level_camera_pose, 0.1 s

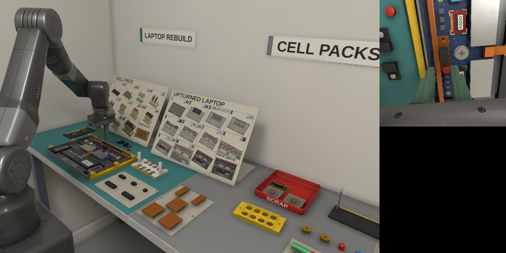R -372 500 1128, 0 100 0, -64 0 -77, 22. Base. Camera 553, 1 35 93, 100 -3 0
R407625532500600500436500423022 B500500500

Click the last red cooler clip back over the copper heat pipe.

R416624532500600500436500423022
